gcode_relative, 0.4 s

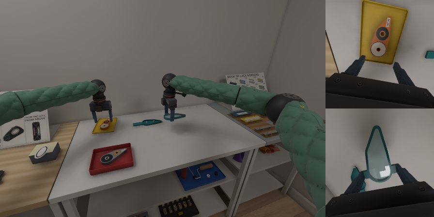R 897 -206 107, 0 0 -100, -99 -13 0, 85. L 982 188 72, -1 0 -100, -9 -100 0, 80. Camera 157 -19 500, 89 -18 -41, -20 -98 0

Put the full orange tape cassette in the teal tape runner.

T1 G91 G1 X-0.4 Y-0.2 Z0.3 A0.0 B0.0 C0.0 S72.0
T2 G91 G1 X15.8 Y3.3 Z-5.8 A-0.3 B0.2 C2.9 S80.3
